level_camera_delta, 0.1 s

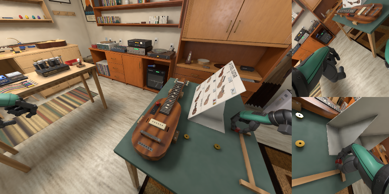R 462 424 289, 1 100 1, -46 -1 89, 12, tips 15 32 124, 24 58 125, 7 60 126, -10 41 57, -22 42 51. L -450 287 229, 0 100 0, -68 0 -73, 13, tips 17 -27 106, 17 -67 108, 6 -43 74, -10 -40 66, -21 -39 59. Base. Head 0 30. Camera 1292, 0 61 79, 100 0 0

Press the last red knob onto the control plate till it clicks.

R455498471500491501488t501520493i499493497m499489495r500500500l500500500 L500500500500500500501t500500500i500501499m500499499r500500500l500500500 B500500500
